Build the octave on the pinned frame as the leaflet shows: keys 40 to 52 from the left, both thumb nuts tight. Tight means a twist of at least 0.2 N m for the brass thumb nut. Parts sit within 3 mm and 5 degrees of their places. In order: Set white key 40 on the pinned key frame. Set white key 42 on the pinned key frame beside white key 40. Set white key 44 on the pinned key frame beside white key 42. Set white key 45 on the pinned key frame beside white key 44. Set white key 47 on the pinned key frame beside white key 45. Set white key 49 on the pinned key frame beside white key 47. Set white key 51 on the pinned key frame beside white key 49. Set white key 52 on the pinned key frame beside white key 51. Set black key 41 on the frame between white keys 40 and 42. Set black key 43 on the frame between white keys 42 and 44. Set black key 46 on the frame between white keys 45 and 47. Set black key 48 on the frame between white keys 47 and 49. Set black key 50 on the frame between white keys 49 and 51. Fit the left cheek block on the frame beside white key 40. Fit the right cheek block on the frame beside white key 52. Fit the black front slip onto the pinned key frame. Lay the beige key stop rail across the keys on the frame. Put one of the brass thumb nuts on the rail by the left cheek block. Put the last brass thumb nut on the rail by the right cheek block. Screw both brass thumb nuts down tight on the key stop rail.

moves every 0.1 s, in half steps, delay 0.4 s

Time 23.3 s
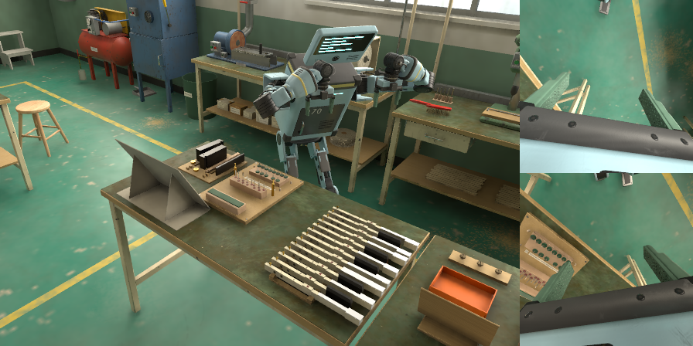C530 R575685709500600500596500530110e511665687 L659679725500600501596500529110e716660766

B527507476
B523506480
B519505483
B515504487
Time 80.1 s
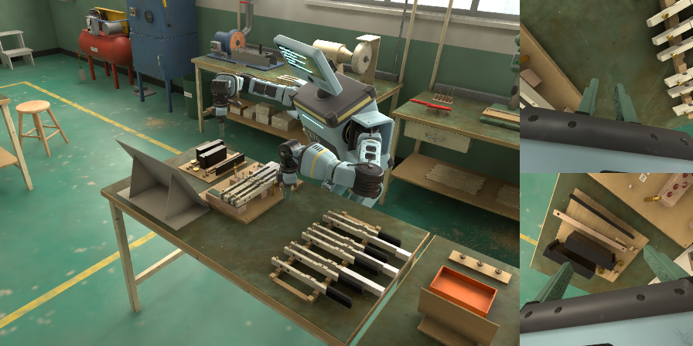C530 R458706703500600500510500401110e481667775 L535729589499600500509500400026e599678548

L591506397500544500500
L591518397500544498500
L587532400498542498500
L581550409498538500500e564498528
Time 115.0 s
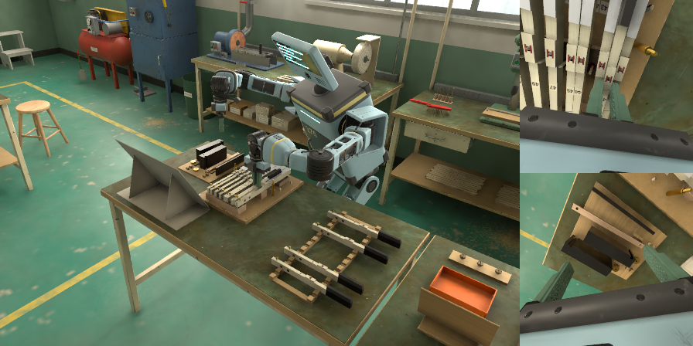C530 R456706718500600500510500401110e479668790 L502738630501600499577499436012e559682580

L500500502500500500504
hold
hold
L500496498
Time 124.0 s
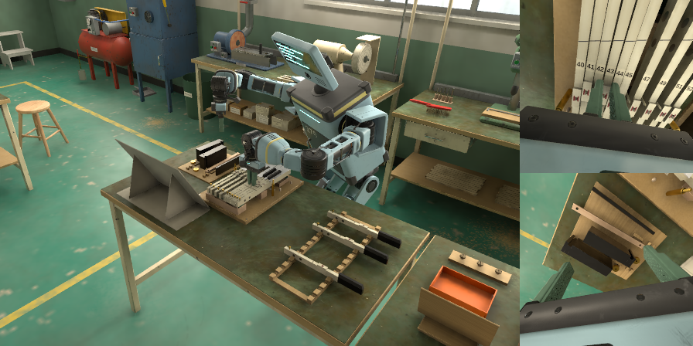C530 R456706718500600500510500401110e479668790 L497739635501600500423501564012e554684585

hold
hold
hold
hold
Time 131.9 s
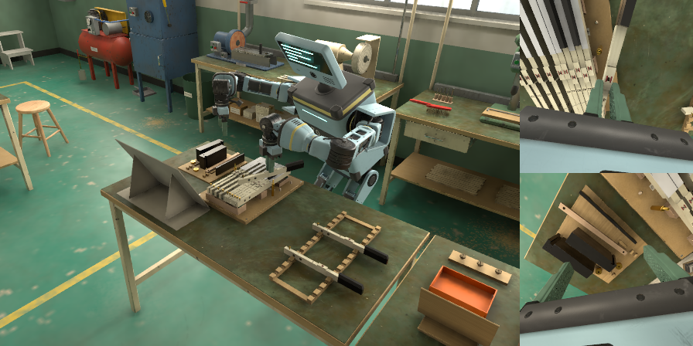C530 R459706706500600500524500403110e472668780 L513717629501600499551499414012e578672585

L465542515500488502500
L485536504500494502500
L496520499
L500510498
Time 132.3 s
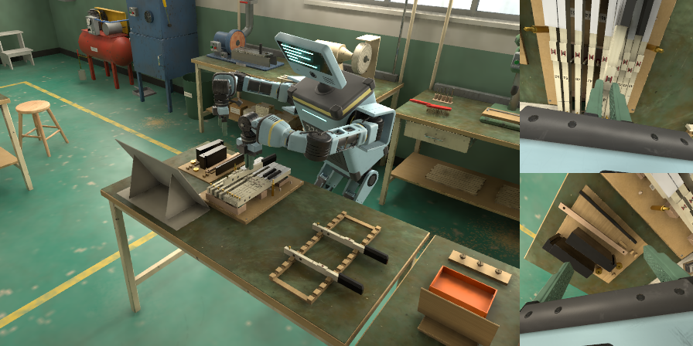C530 R459706706500600500524500403110e472668780 L492722640501600499573499432012e559673602

hold
hold
hold
L500504500500498498500
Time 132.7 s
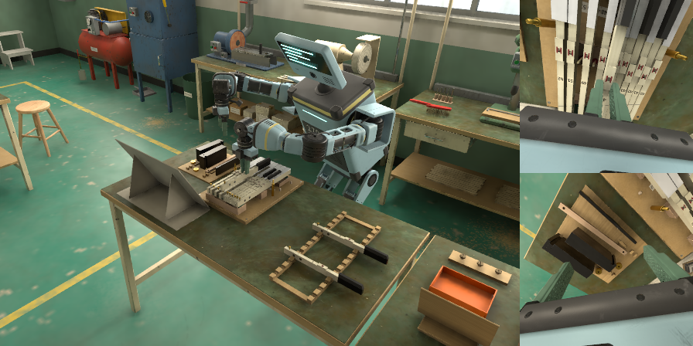C530 R459706706500600500524500403110e472668780 L489728641500600499576499434012e556676606

L500510500500496498500
L500514502
L500514500
L500520500
L500524500
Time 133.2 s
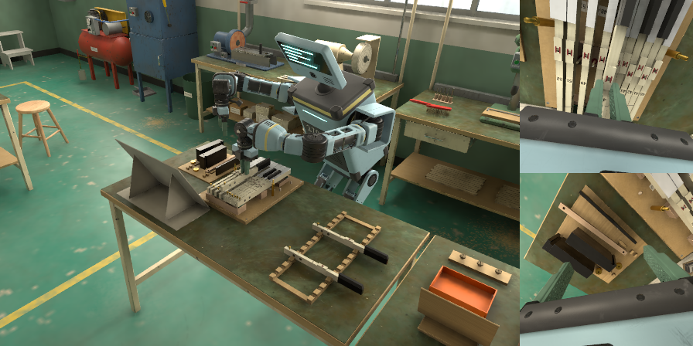C530 R459706706500600500524500403110e472668780 L489729641501600499576499435012e556677606

L500526500
L500526500
L500522500
L500516500
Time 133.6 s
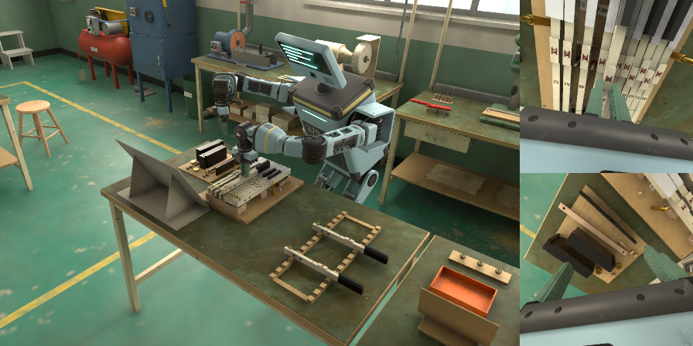C530 R459706706500600500524500403110e472668780 L489733641501600499577499436012e556679606

L500508500
hold
hold
L500500500500500500510
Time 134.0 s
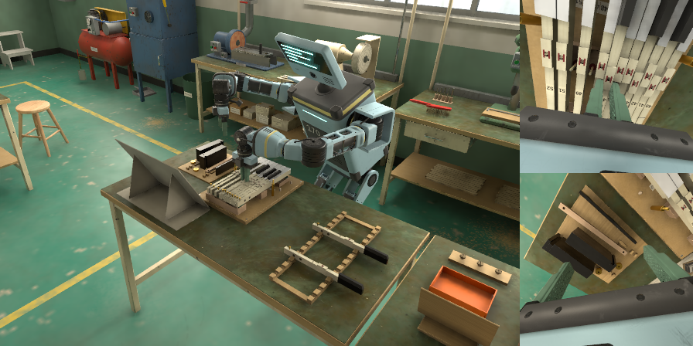C530 R459706706500600500524500403110e472668780 L489738641501600499577499436012e556682606

L500500500500500500504
hold
hold
L500496500
L500478500
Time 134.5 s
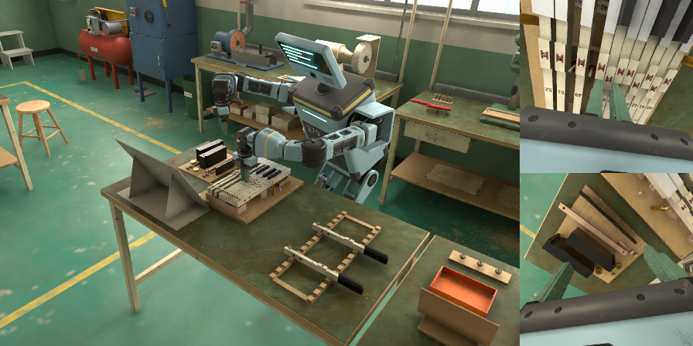C530 R459706706500600500524500403110e472668780 L489739641501600499577499436012e556683606

L502458498
L514442488500506500500e515464482
L531436472500514500500
L556454450500526500500
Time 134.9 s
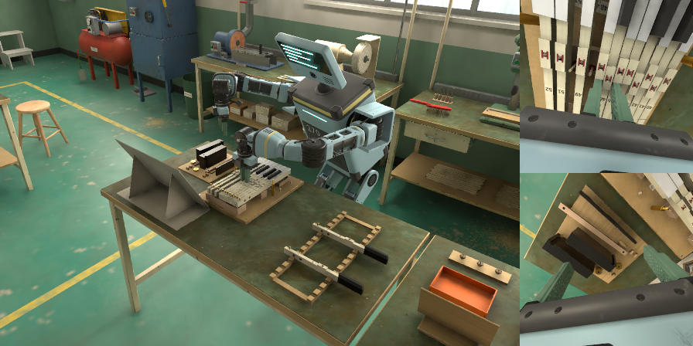C530 R459706706500600500524500403110e472668780 L489738641501600499577499436016e556683606

L580484430500536500500
L594498418502544500500e592500415
L599500412500546500510
L601500411500546500500
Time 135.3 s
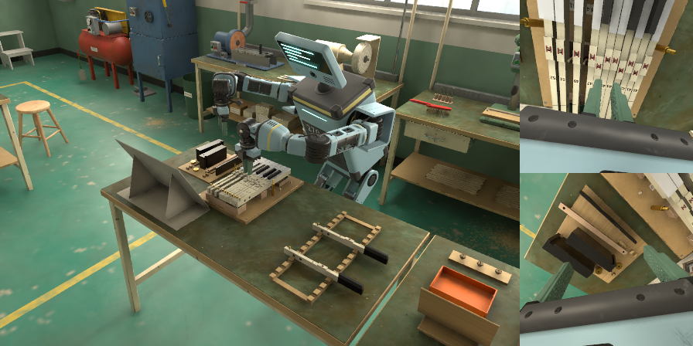C530 R459706706500600500524500403110e472667780 L492727638501600499573499432016e559676602

L601500413500546498500
L601502411500546498500e615500451
L601502411500548498500
L601500411500546498500
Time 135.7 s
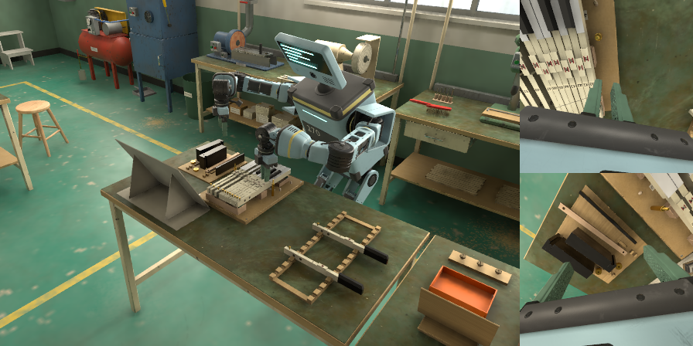C530 R459706706500600500524500403110e472668780 L513725620500600499546500411016e578676585

L601500413498546500500
L601500413498546500500
L601502413500548498500e619498501
L601510413500548498500e612498510
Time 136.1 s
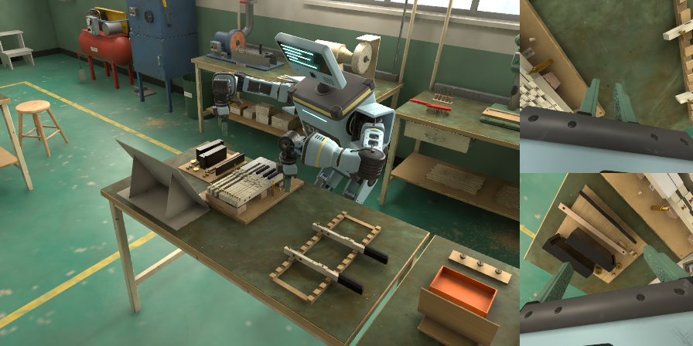C530 R459706706500600500524500403110e472668780 L535725601500600500513500401026e603676574

L601522413500546500500e611502517
L601542413500546498500
L599554414500546498500
L591562423498542500500
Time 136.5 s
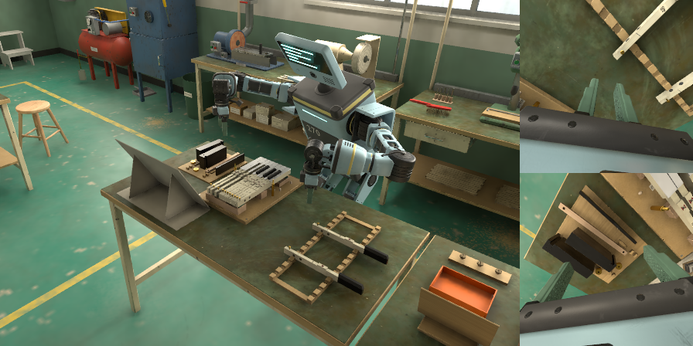C530 R459706706500600500524500403110e472668780 L557726582500600501479501402026e630677572

L577560435498536500500
L549546457500524500500
L523530479500512500500
L507514493
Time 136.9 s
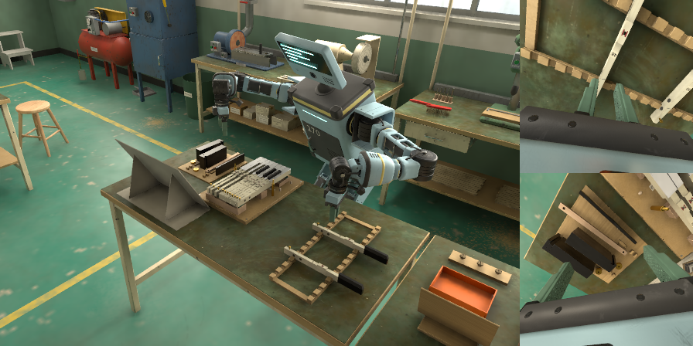C530 R459706706500600500524500403110e472668780 L576733566501600501451502413026e651679576

L500504498
hold
hold
L500510500
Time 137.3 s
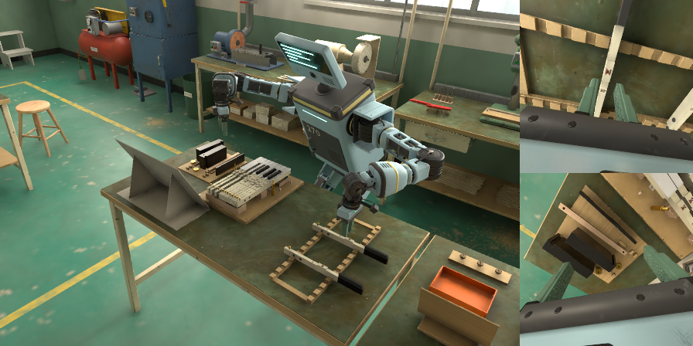C530 R459706706500600500524500403110e472668780 L588744557501600501435501424026e660679580

L500522500
L500526500
L500524502
L502516502
L502506500500500500474
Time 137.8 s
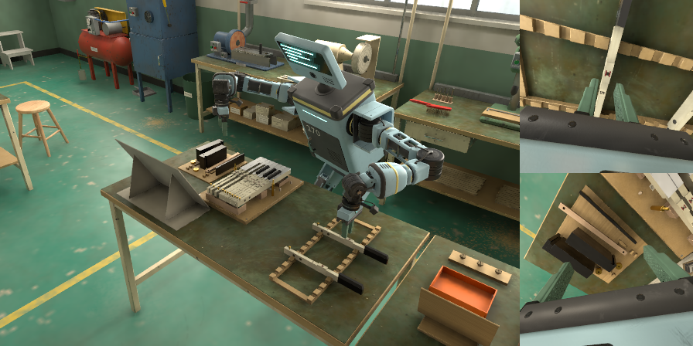C530 R459706706500600500524500403110e472668780 L588746556501600501436501424026e660680580

hold
hold
hold
L500496500
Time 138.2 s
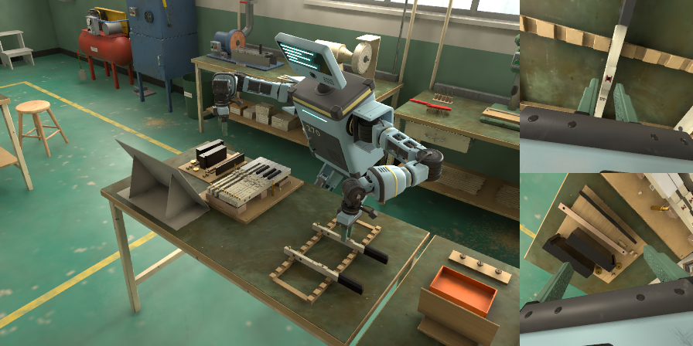C530 R459706706500600500524500403110e472668780 L588750557501600501436501424024e659680580

L500484500
L496466501
L486436512500494500500
L469412528500488500500
L442402550500476500500
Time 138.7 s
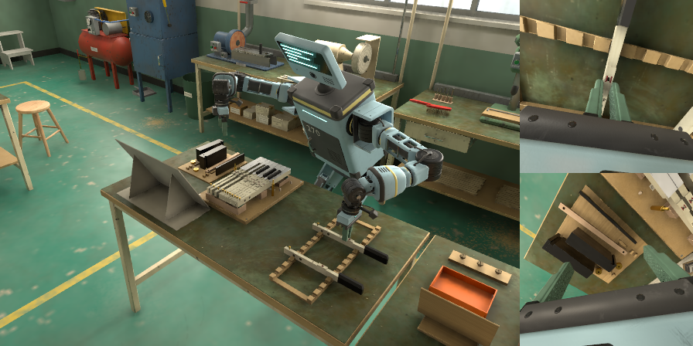C530 R459706706500600500524500403110e472668780 L588750557501600501436501424012e659680580

L418410570500466500500e435488474
L404434582500460500500e416484471
L400462585500458500500e405488473
L399484587502458500500e396496478
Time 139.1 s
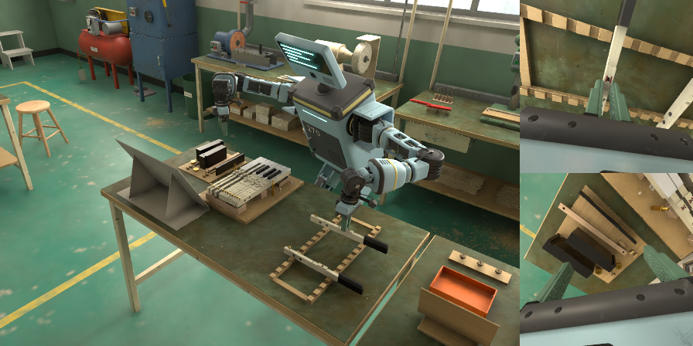C530 R459706706500600500524500403110e472668780 L585737559501600501439501421012e659679579

L399494587502456500500e391494485
L399500587502456500500
L397500587500456502500
L399502587500456500500
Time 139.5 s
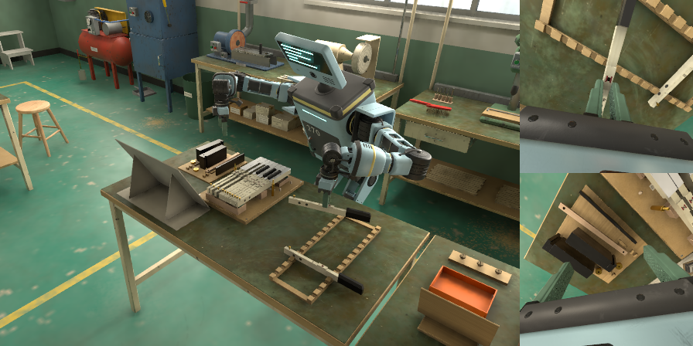C530 R459707706500600500524500403110e472668780 L566723575501600500463500407012e642676574

L399500587500456500500
L399498587500456502500e382490532
L399498587500456502500e386490541
L399498587502458502500e384494553
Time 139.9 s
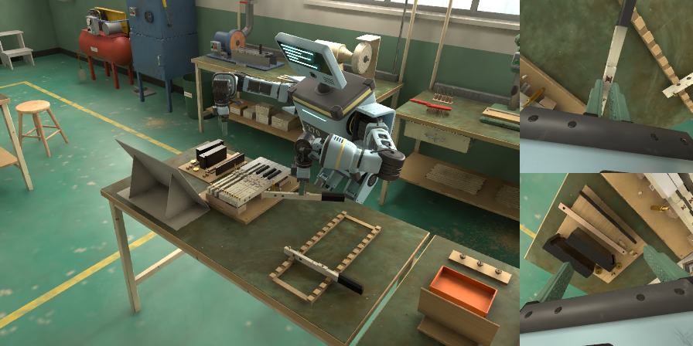C530 R459706706500600500524500403110e472668780 L544722594501600500495500400012e616676572

L399500587502458500500e387496563
L399498587500456502500e393492572
L399500587500456502500e400492581
L402500584500458502500
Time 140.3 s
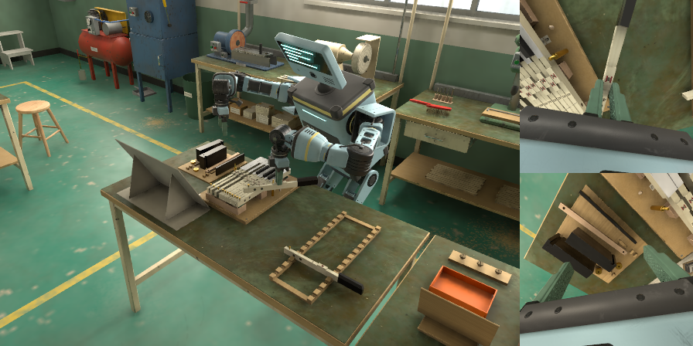C530 R459706706500600500524500403110e472668780 L522722612501600500528499404012e590674579

L409502579500460500500
L428514561500468500500
L451526541500480502500
L475528516500490502500
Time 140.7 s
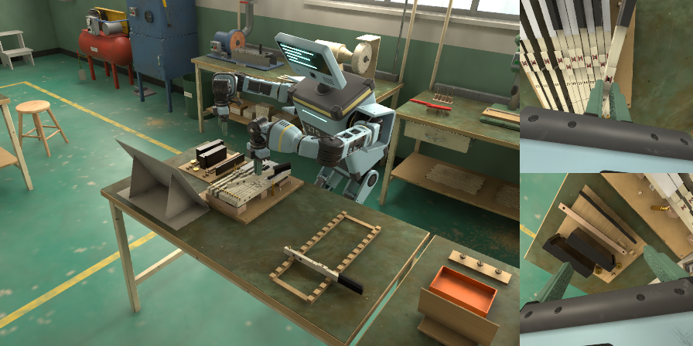C530 R459706706500600500524500403110e472668780 L500722631501600500557499418012e566673594

L493524503
L500514498
L500504498
hold
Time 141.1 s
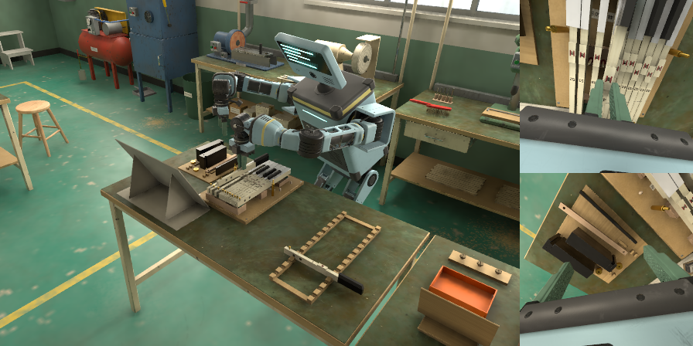C530 R459706706500600500524500403110e472668780 L484725645501600500574499433012e552675611

hold
L500504500500498500500
L500510500500494502500
L500516500
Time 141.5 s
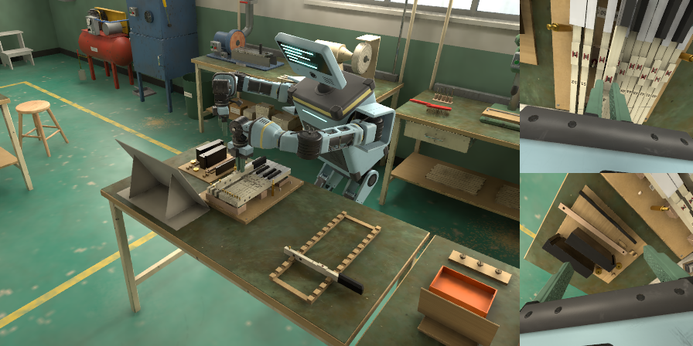C530 R459706706500600500524500403110e472668780 L483728645501600500575499434012e552677612

L500516500
L500520500
L500524500
L500526500e500506500
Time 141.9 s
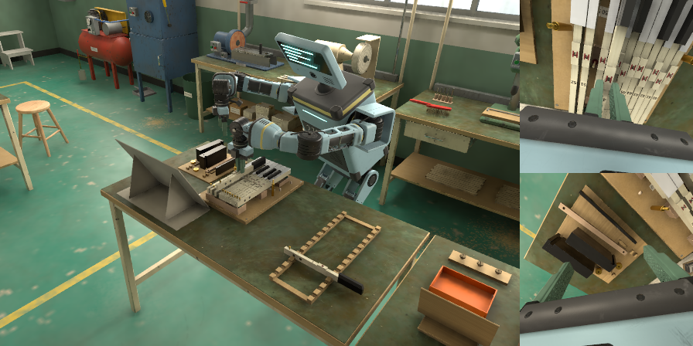C530 R459706706500600500524500403110e472668780 L483730645500600500577500436012e552677612

L500524500
L500520500
L500516500
L500510500
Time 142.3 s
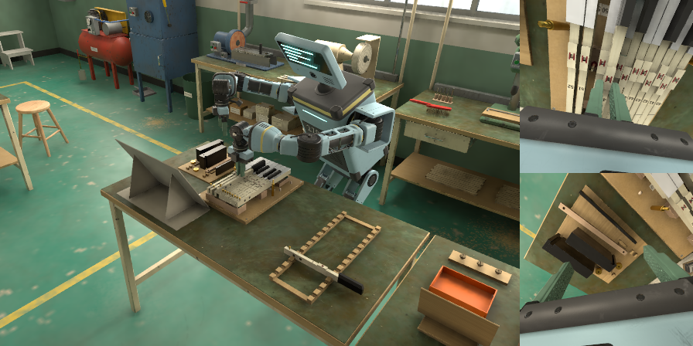C530 R459706706500600500524500403110e472668780 L483734645500600500577500436012e552680611

hold
hold
hold
L500500500500500500510
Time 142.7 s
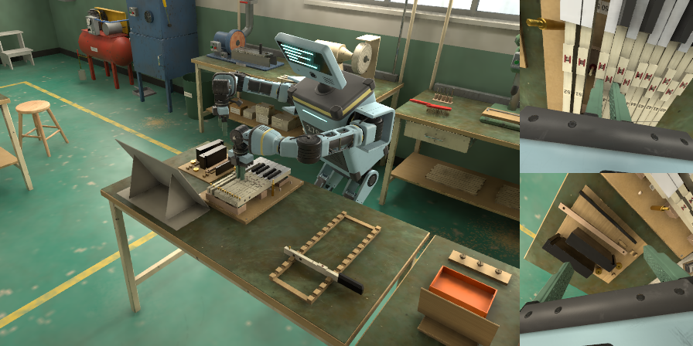C530 R459706706500600500524500403110e472668780 L483739645500600500577500436012e552681611

L500500500500500500504
hold
hold
L500484498
L503456496
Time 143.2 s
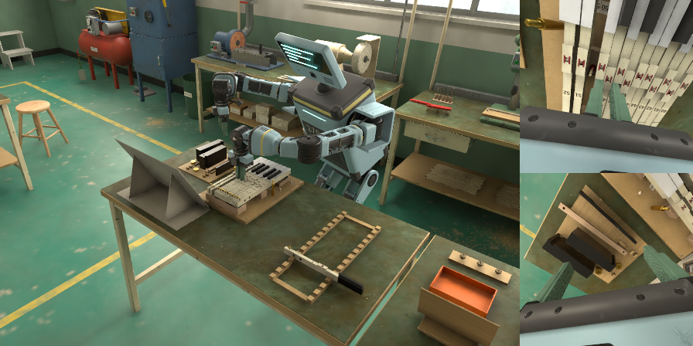C530 R459706706500600500524500403110e472668780 L483739645500600500577500436018e552682611

L511448480500492500500
L528466454500482500500
L545486420500472498500e549490435
L559496394500464498500e567494419
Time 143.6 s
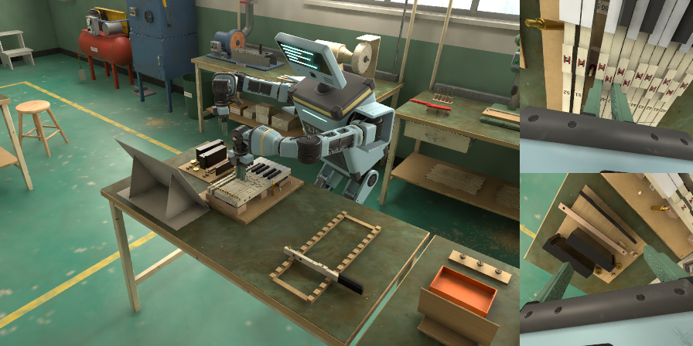C530 R459706706500600500524500403110e472668780 L483738645500600500577500436016e552681611

L567500381500458500510e582498414
L572502378500458500500e585502420
L570500377500458500500e588500431
L570500377500456498500e588500441
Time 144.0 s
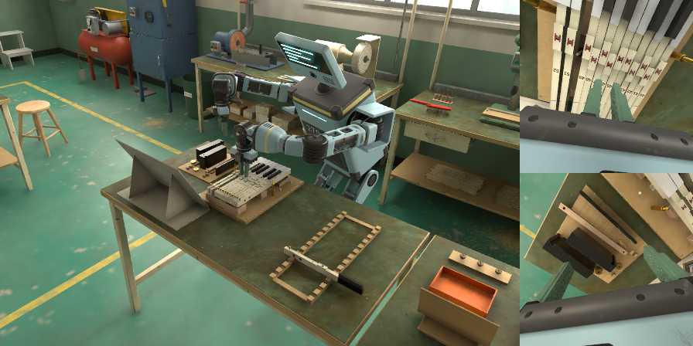C530 R459706706500600500524500403110e472668780 L489730636500600500584500445016e558677603

L572500380500456498500e585500451
L572500378498458500500e588500457
L570498377498458500500e586500465
L570500377500456500500e575500473
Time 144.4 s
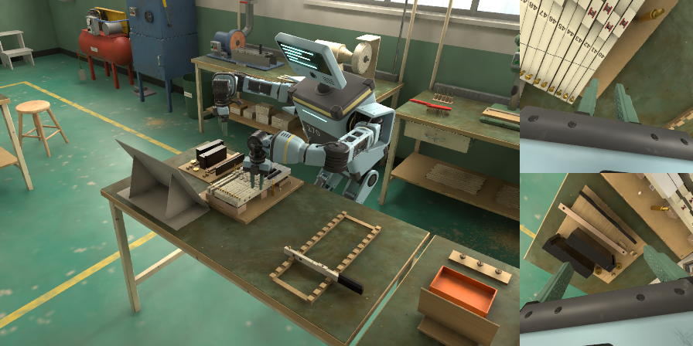C530 R459706706500600500524500403110e472668780 L502730613500600500595500470026e577677586

L572502380500456498500e572500479
L570500379500458500500e565498484
L572502378500458500500
L570498377500456500500
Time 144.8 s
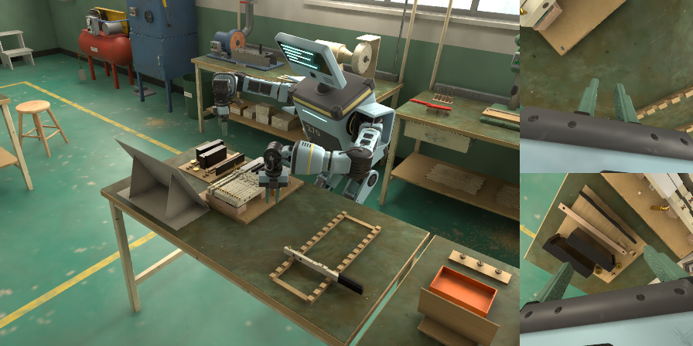C530 R459706706500600500524500403110e472668780 L520730584500600499600500506026e596677576

L572510380500456500500
L570522379498458500500
L569540383498460498500e510508500
L561556392500462500500
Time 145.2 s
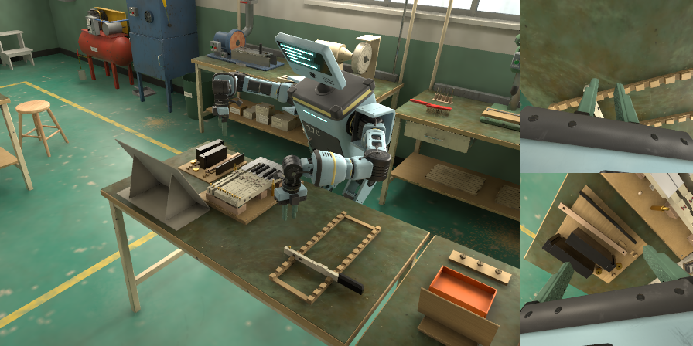C530 R459706706500600500524500403110e472668780 L535730558500600500593500538026e610677573

L548556416500470500500
L530544450498482500500
L512524478498492500500
L503508492
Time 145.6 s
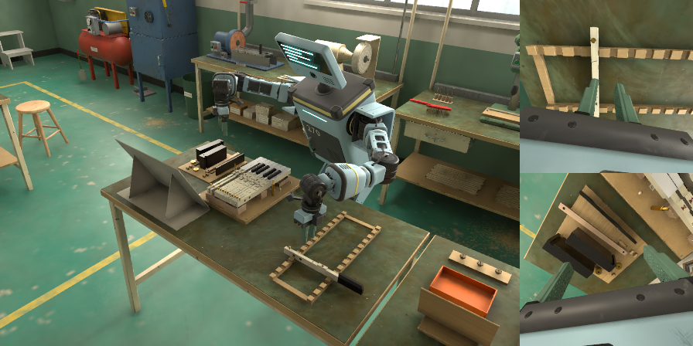C530 R459706706500600500524500403110e472668780 L548734535501600500578499562026e615679572

hold
hold
L498512500
L500522500
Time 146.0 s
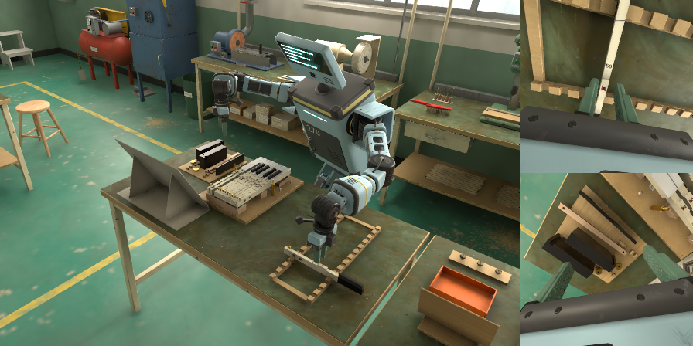C530 R459706706500600500524500403110e472668780 L558744520501600500565499576026e613683572

L500526500
L500522500
L498514500
L498506500500500500474
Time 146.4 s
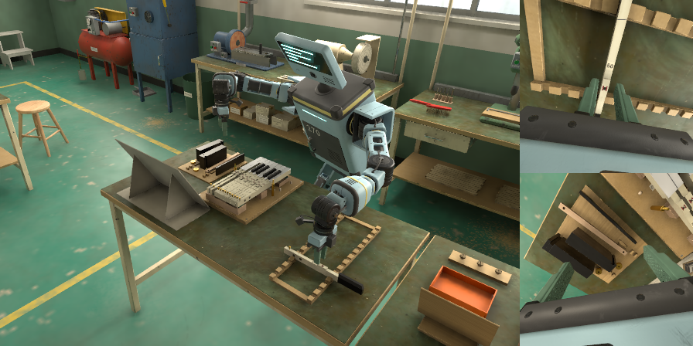C530 R459706706500600500524500403110e472668780 L558745519501600500565499576026e613683572

hold
hold
hold
L500496500
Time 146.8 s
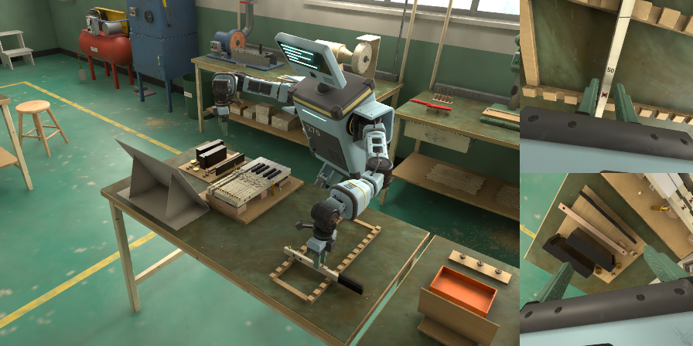C530 R459706706500600500524500403110e472668780 L558749519501600500565499576026e612685573

L500482500
L500462502500502500500
L494430513500512500500
L485404528500526500500e517456497
L467392554498556500500e516452499
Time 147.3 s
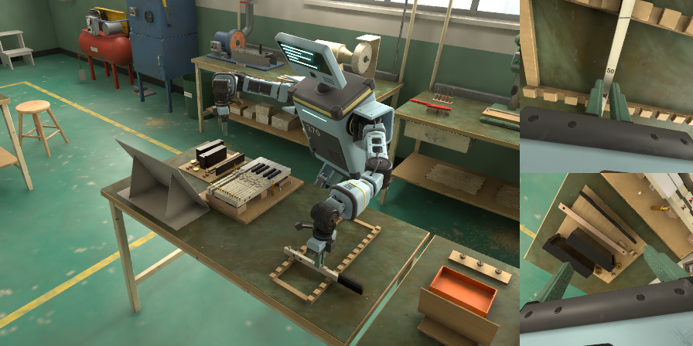C530 R459706706500600500524500403110e472668780 L558749519501600500565499576012e612685573

L451400581500584500500e508460501
L440428600500600500500e498474502
L435458605500608500500e486486502
L434484609500612498500e477494504
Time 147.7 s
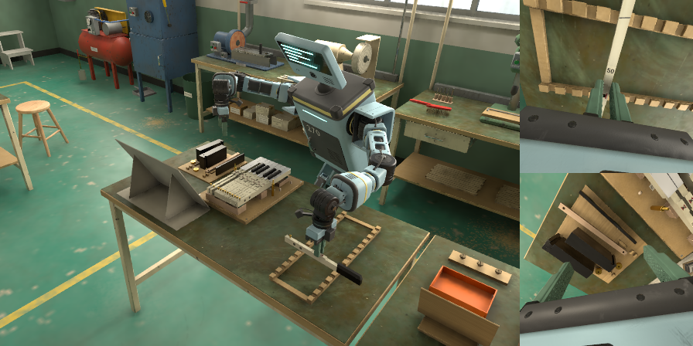C530 R459706706500600500524500403110e472668780 L557739521501600500569499572012e614680572

L434494609500612498500e467496505
L432500609500612500500e461500506
L434502609500610500500e450502508
L432494609500610500500e445496514
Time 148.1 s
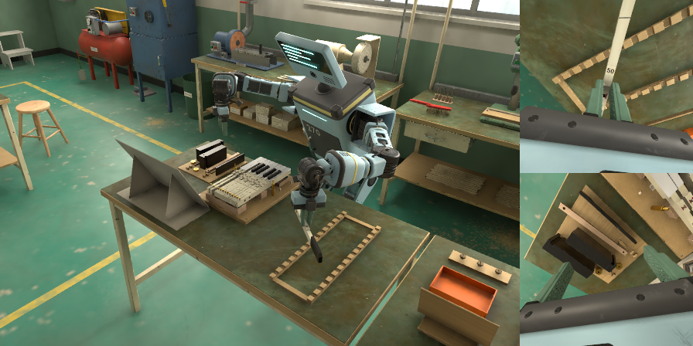C530 R459707706500600500524500403110e472668780 L544720542500600499600500507012e614673572

L434500609500612500500e439498517
L434504609500612498500e432500522
L435500607500610498500e427500527
L435496607500610500500e424498533
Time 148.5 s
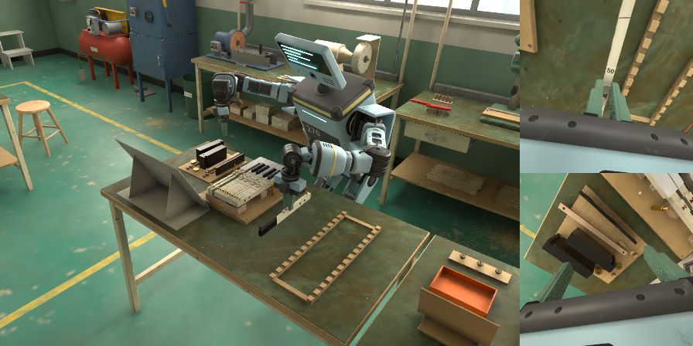C530 R459706706500600500524500403110e472668780 L530719565500600498572499430012e606673573

L436500609500612500500e423498539
L434500609500612500500e424498545
L434500609500612500500e419496554
L434500609500610500500
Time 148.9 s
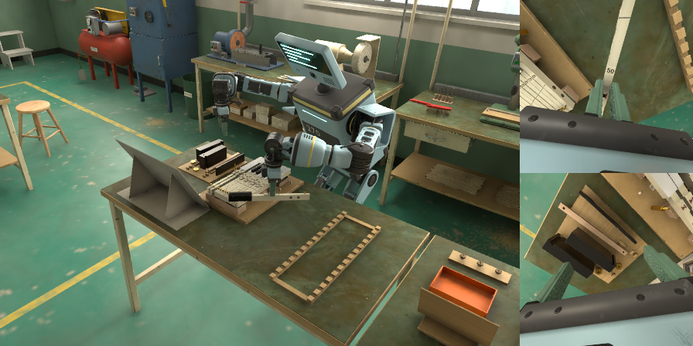C530 R459706706500600500524500403110e472668780 L516719588500600499497499400012e591673578

L436500609500610500500
L437500607500612500500
L437500605500612500500
L439506602500606500500e433496589
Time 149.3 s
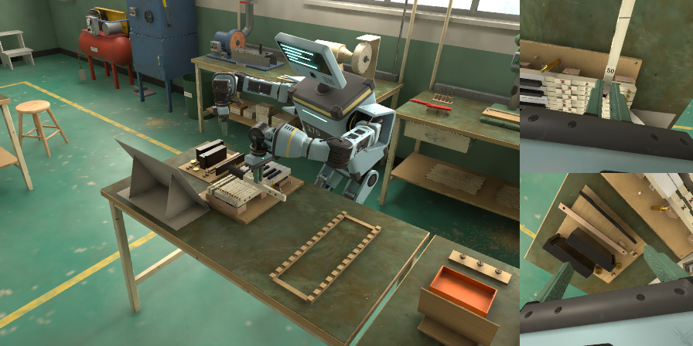C530 R459706706500600500524500403110e472668780 L501720611500600499424500436012e574672588

L445514593500594500500e446498587
L461528565500568502500
L478538537500540502500
L492536513500516500500
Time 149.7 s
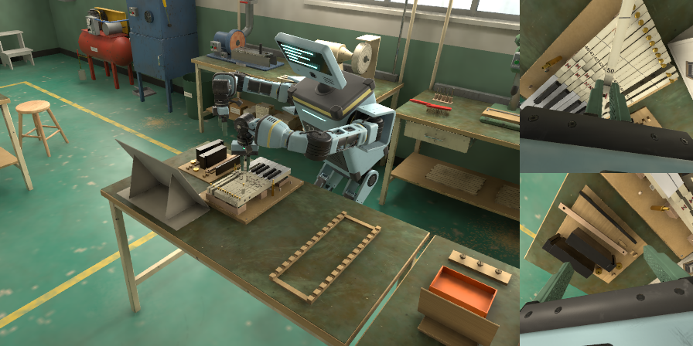C530 R459706706500600500524500403110e472668780 L487720635501600500401501513012e557673604

L498524502500504500500
hold
hold
hold
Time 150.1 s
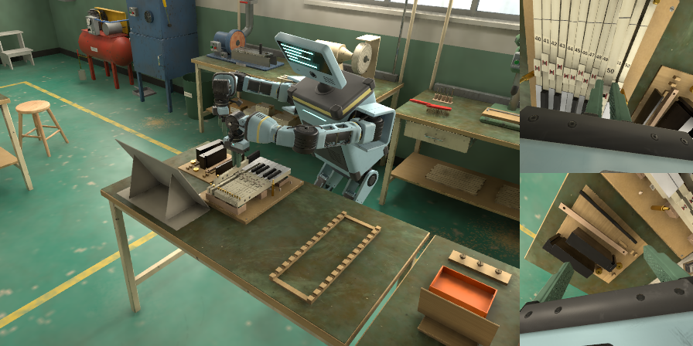C530 R459706706500600500524500403110e472668780 L478725649501600499421501561012e548675619

hold
L500506500500502500500
L498512500500504500500
L500514500500504500500
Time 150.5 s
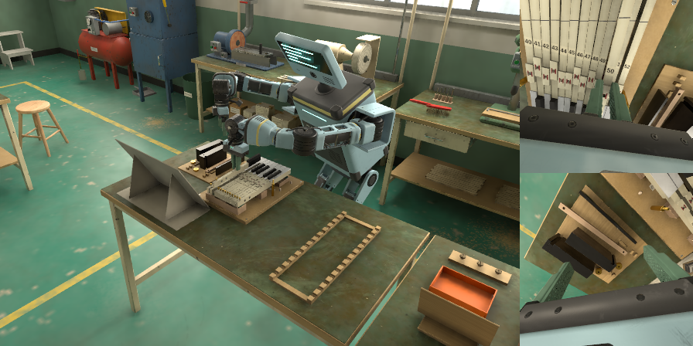C530 R459706706500600500524500403110e472668780 L478728650500600499422501562012e548676619

L500514500
L500520500
L500526500
L500528502
